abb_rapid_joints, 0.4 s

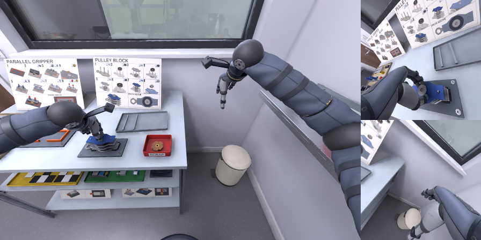R joints 86 29 -63 93 -125 95 -126, 620 -112 203, 0 0 -100, 100 0 0, 96, tips 15 -12 123, 21 106 124, 4 106 125, -13 107 122, -28 104 102. L joints 87 82 -86 128 54 -87 84, 457 388 84, -1 0 -100, -80 -60 1, 23, tips 16 -27 124, 24 -65 125, 6 -66 125, -10 -40 64, -21 -39 58. Torso joints 635. Base. Camera 134 9 494, 74 8 -66, 11 -99 0
T_ROB_R: MoveAbsJ [86.5,28.6,-63.1,92.6,-124.7,95.3,-126.2], vmax, fine, tool0;
T_ROB_R: g_MoveTo 96.0;
T_ROB_R: Set_thumb [15.0,-12.0,123.1];
T_ROB_R: Set_index [21.1,105.6,124.2];
T_ROB_R: Set_middle [4.0,106.3,125.3];
T_ROB_R: Set_ring [-12.5,106.7,121.6];
T_ROB_R: Set_little [-28.1,104.3,102.2];
T_ROB_L: MoveAbsJ [86.8,81.8,-85.7,128.4,53.9,-87.0,83.6], vmax, fine, tool0;
T_ROB_L: g_MoveTo 23.2;
T_ROB_L: Set_thumb [15.7,-27.2,124.2];
T_ROB_L: Set_index [23.7,-65.0,124.9];
T_ROB_L: Set_middle [6.3,-65.7,125.1];
T_ROB_L: Set_ring [-9.9,-40.3,64.5];
T_ROB_L: Set_little [-21.1,-39.1,58.4];
Set_torso [635.2];
Set_base [0.0,0.0,0.0];

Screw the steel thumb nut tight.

T_ROB_R: MoveAbsJ [87.1,28.4,-62.9,92.0,-124.3,95.7,-126.5], vmax, fine, tool0;
T_ROB_L: MoveAbsJ [85.3,91.8,-83.4,122.7,74.1,-58.7,29.4], vmax, fine, tool0;
T_ROB_L: g_MoveTo 8.2;
T_ROB_L: Set_thumb [16.0,-41.1,120.4];
T_ROB_L: Set_index [22.7,-59.4,124.1];
T_ROB_L: Set_middle [6.3,-59.8,123.2];
T_ROB_L: Set_ring [-9.9,-40.4,61.5];
T_ROB_L: Set_little [-20.1,-39.1,55.3];
Set_torso [629.5];
Set_base [0.0,0.1,0.0];
